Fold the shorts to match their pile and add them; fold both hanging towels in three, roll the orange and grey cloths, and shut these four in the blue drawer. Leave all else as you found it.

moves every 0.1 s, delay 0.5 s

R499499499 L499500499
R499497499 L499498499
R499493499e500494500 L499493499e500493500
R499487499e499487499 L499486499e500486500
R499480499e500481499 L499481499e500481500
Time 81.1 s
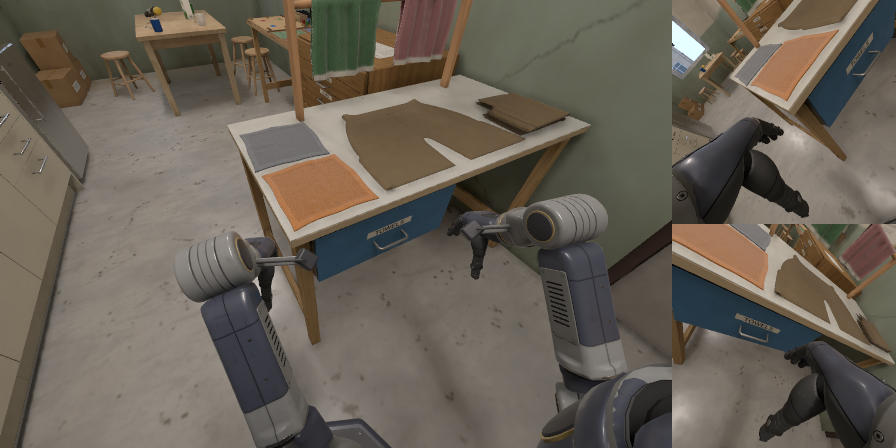C546 R570617340500600500491500600096t515488623i521606624m504606625r487607622l472604602e595620264 L466616323500600500509500400096t515512623i521394624m504394625r487393622l472396602e496616249 E495546

R499475499e501478502 L499477499e501478502
R500473499e502476504 L500473499e502476504
R500476499e502477502 L500476499e501477503
R499479499e501479500 L499479499e500479501
R499479499e500480500 L499480499e500480500
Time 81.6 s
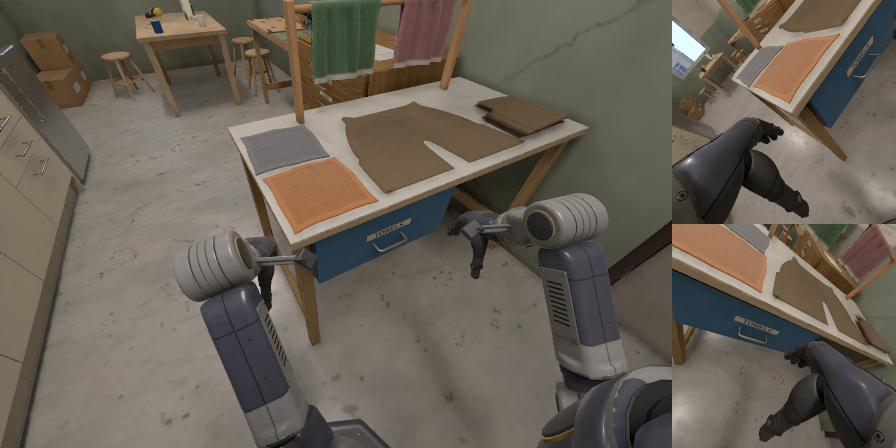C546 R570617340500600500491500600096t515488623i521606624m504606625r487607622l472604602e595619264 L466616322500600500509500400096t515512623i521394624m504394625r487393622l472396602e496616249 E495546

R499479499e500480500 L499479499e500479500
R499479499e500480500 L499479499e500479500
R500479499e500480500 L499479499e500479500
R500479499e499480500 L499480499e500480500
R499478499e500479500 L499479499e500479500
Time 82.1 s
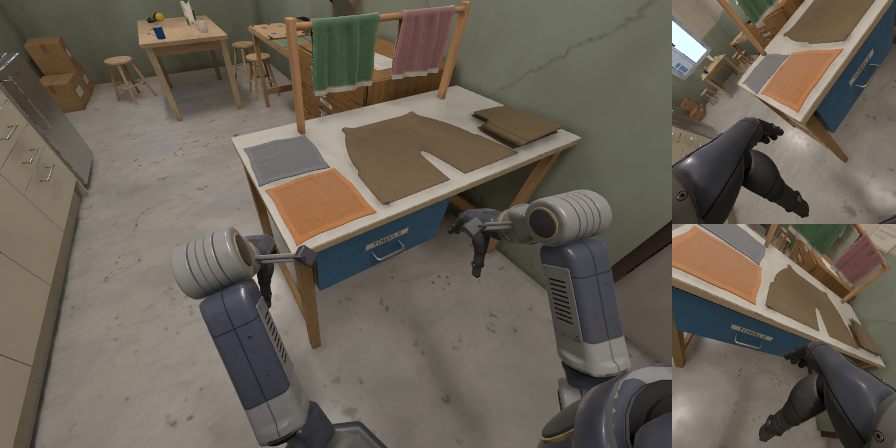C546 R570615340500600500491500600096t515488623i521606624m504606625r487607622l472604602e595620265 L466615323500600500509500400096t515512623i521394624m504394625r487393622l472396602e496616250 E495546

R499478499e500479500 L499479499e500479500
R499479499e500479500 L499479499e500480500
R499480499e499480500 L500480499e499480499
R499481499e498481498 L500482499e499481498
R499485499e497484496 L499486499e497484495
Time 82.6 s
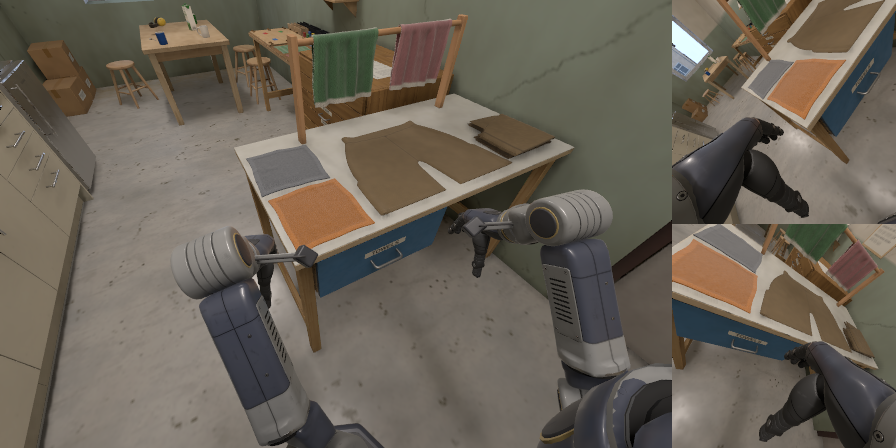C546 R570615340500600499491501600096t515488623i521606624m504606625r487607622l472604602e595619265 L466615323500600500509500400096t515512623i521394624m504394625r487393622l472396602e496615250 E495546

R499492499e498490497 L499492498e498491497
L499497499
R499499499
hold
hold
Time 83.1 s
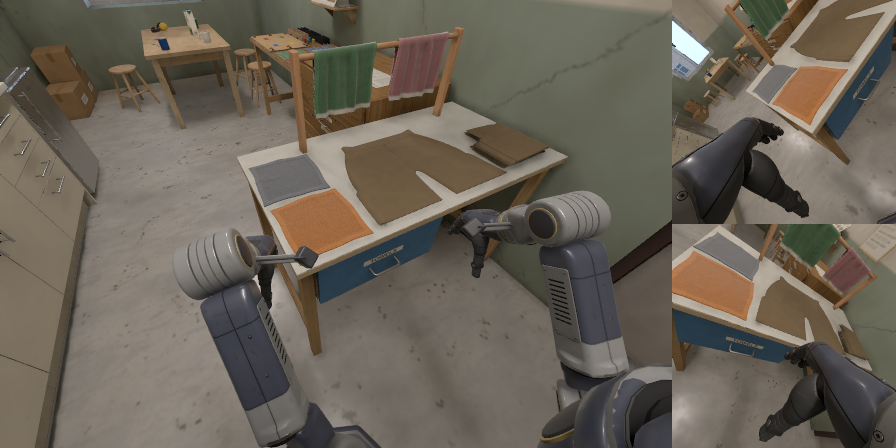C546 R570617340500600499491501600096t515488623i521606624m504606625r487607622l472604602e595619264 L466616323500600500509500400096t515512623i521394624m504394625r487393622l472396602e496616249 E495546

hold
B501499500
B504497500
B507493499
B511489499
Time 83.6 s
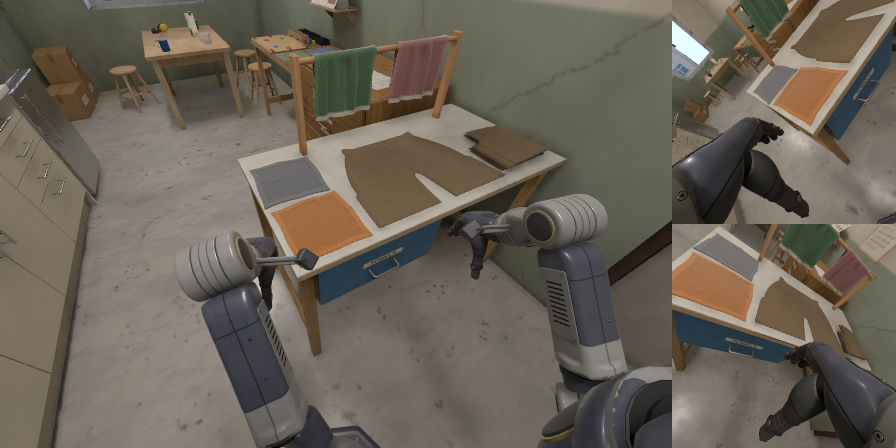C546 R570617340500600499491501600096t515488623i521606624m504606625r487607622l472604602e594620263 L466616323500600500509500400096t515512623i521394624m504394625r487393622l472396602e495616249 E495546

B516485498
B520481498
B523478498
B526475497
B530471497
B533468497
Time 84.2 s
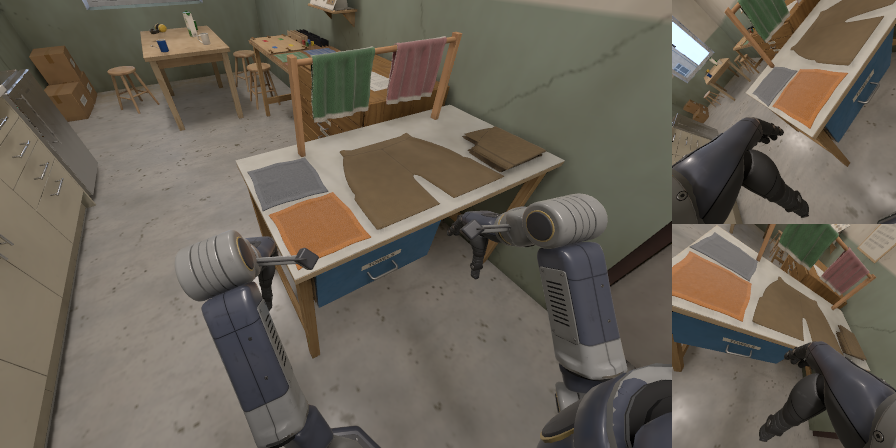C546 R570617341500600500491500600096t515488623i521606624m504606625r487607622l472604602e596620265 L467616323500600500509500400096t515512623i521394624m504394625r487393622l472396602e497616251 E495546

B536465496
B539463495
B542460496
B544458496
B546456495
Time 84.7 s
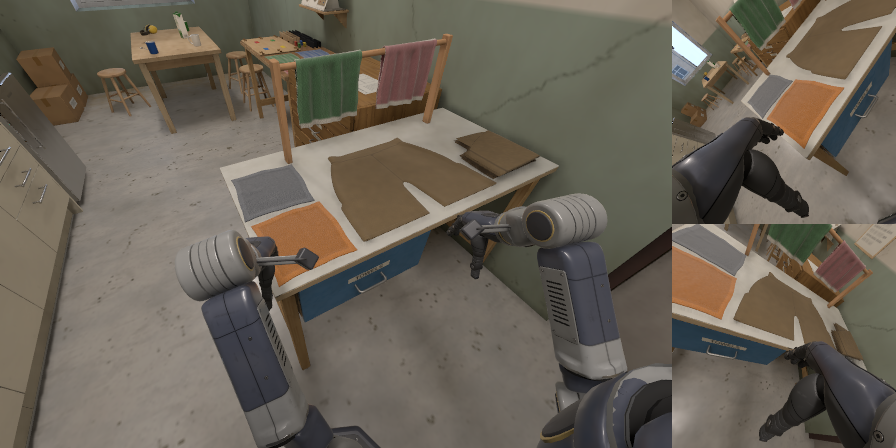C546 R570617340500600500491500600096t515488623i521606624m504606625r487607622l472604602e597620266 L467616323500600500509500400096t515512623i521394624m504394625r487393622l472396602e498616251 E495546

B548454495
B549452495
B551451495
B552450495
B553449495
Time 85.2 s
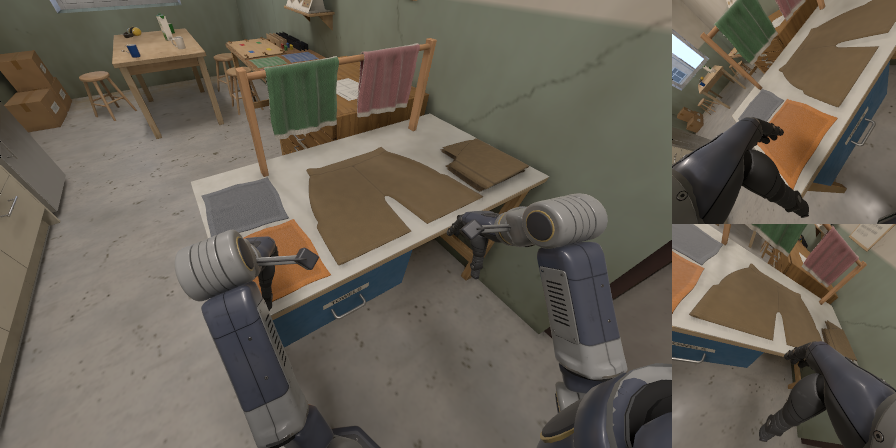C546 R570617340500600499491501600096t515488623i521606624m504606625r487607622l472604602e597619266 L466616323500600500509500400096t515512623i521394624m504394625r487393622l472396602e498616252 E495546

B553449494
B553449494
B553449494
B553449495
B552450495
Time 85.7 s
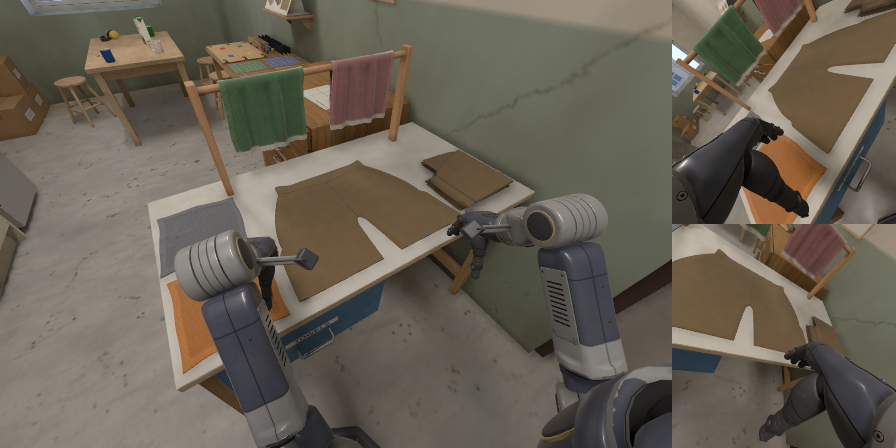C546 R570617340500600499491501600096t515488623i521606624m504606625r487607622l472604602e597620267 L466616323500600500509500400096t515512623i521394624m504394625r487393622l472396602e498616252 E495546

B551450495
B550452495
B548454495
B546456495
B544457495
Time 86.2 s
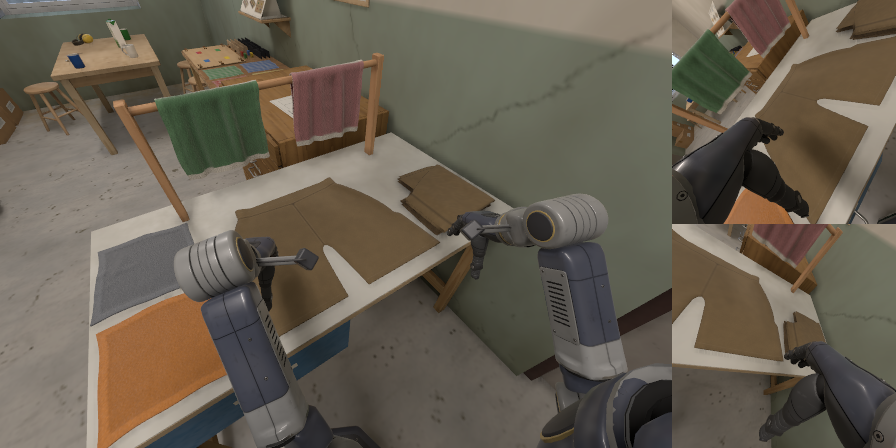C546 R570617340500600499491500600096t515488623i521606624m504606625r487607622l472604602e597620266 L466616323500600500509500400096t515512623i521394624m504394625r487393622l472396602e498616252 E495546

B542459496
B539462496
B537465496
B534468496
B530471497
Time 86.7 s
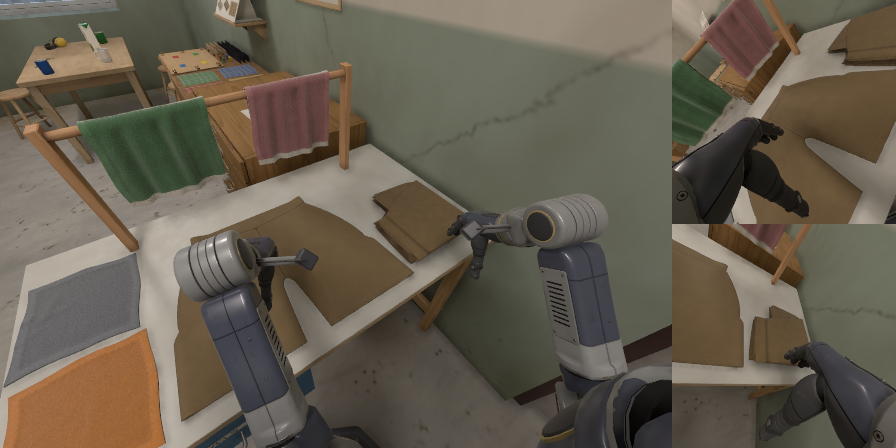C546 R570617340500600499491501600096t515488623i521606624m504606625r487607622l472604602e597619266 L466616322500600500509500400096t515512623i521394624m504394625r487393622l472396602e498616251 E495546

B527474497
B524477498
B520481498
B516485498
B512488499
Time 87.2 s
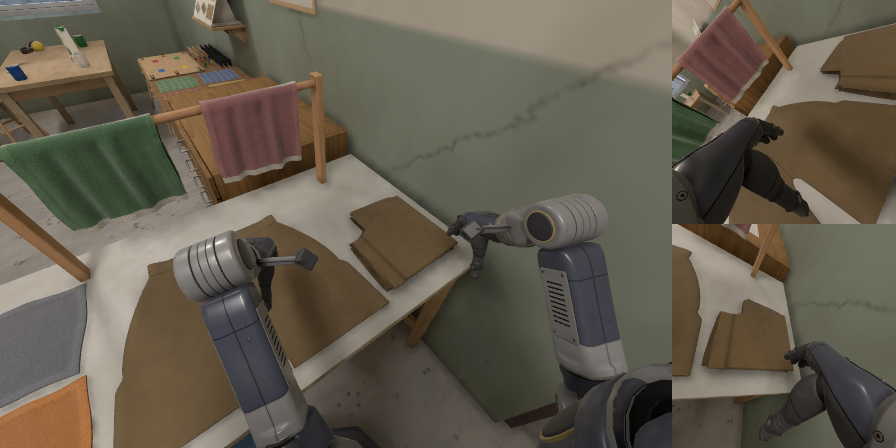C546 R570617340500600499491501600096t515488623i521606624m504606625r487607622l472604602e596619265 L466616322500600500509500400096t515512623i521394624m504394625r487393622l472396602e497616250 E495546

B508492499
B504496500
hold
hold
hold
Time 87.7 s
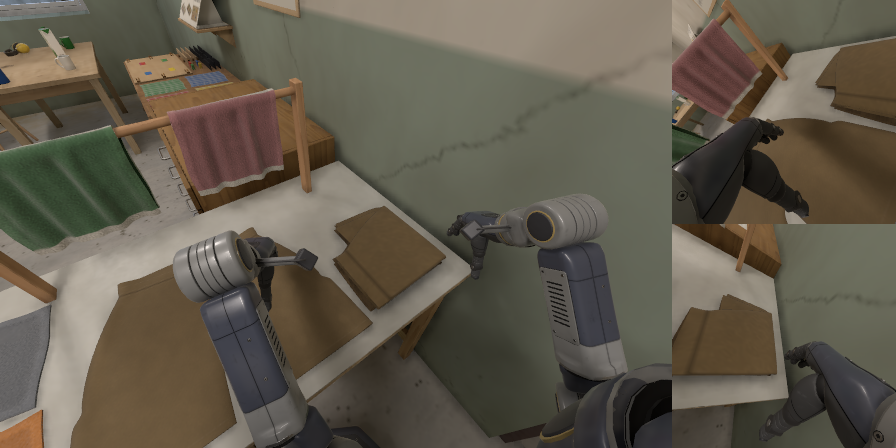C546 R570617340500600499491501600096t515488623i521606624m504606625r487607622l472604602e595619264 L466616322500600500509500400096t515512623i521394624m504394625r487393622l472396602e496616249 E495546

hold
hold
hold
L500498501501501500500
L503495503502503499500
